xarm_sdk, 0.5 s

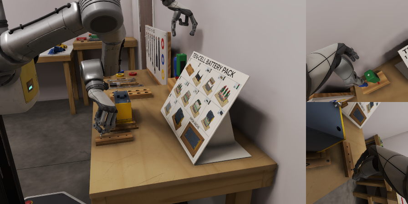R 388 -251 42, -33 -29 -90, 65 -76 0, 0, tips 18 43 123, 20 59 125, 7 47 75, -11 44 67. L 803 108 326, 1 3 -100, -100 -1 -1, 69, tips 12 -8 134, 26 -93 135, 7 -94 135, -11 -44 71. Base. Camera 419 -1038 448, 18 91 -36, 98 -21 -2
right.set_servo_cartesian([388.1, -250.9, 41.6, 179.8, 25.9, 40.8])
right.set_gripper_position(0)
right.move_thumb(18.3, 42.6, 123.2)
right.move_index(19.6, 59.5, 125.0)
right.move_middle(6.8, 46.9, 75.4)
right.move_ring(-10.7, 43.6, 67.0)
left.set_servo_cartesian([802.6, 108.3, 326.4, -179.3, 1.5, -89.7])
left.set_gripper_position(568)
left.move_thumb(11.6, -8.0, 134.1)
left.move_index(26.0, -93.5, 135.3)
left.move_middle(7.2, -93.7, 135.0)
left.move_ring(-10.6, -43.6, 70.9)
base.move(0.0, 0.0, 0.0)

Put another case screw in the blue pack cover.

right.set_servo_cartesian([428.7, -188.4, 112.5, 175.1, 21.2, 54.0])
right.move_thumb(19.1, 46.6, 121.7)
right.move_index(20.2, 55.4, 123.2)
right.move_middle(6.7, 46.9, 76.0)
right.move_ring(-10.8, 43.6, 66.9)
left.set_servo_cartesian([802.4, 109.1, 326.4, -179.3, 1.5, -89.7])
left.set_gripper_position(570)
left.move_thumb(11.6, -7.3, 134.1)
left.move_index(26.0, -93.6, 135.3)
left.move_ring(-10.6, -43.8, 70.8)
base.move(-0.2, 0.0, 0.0)
